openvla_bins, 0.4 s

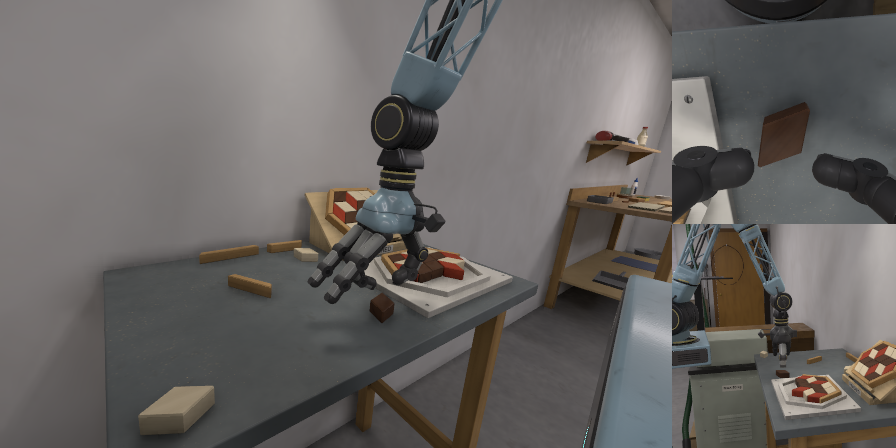R 87 109 560, -8 97 23, -87 4 -49, 40, tips 0 -33 158, 30 124 157, 0 30 160, -30 125 157. Base. Camera 295, 7 -97 -24

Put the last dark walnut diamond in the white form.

128 130 127 131 144 130 67 128 128 128 128 128 128 128 128 128 128 128 128 128 128 128
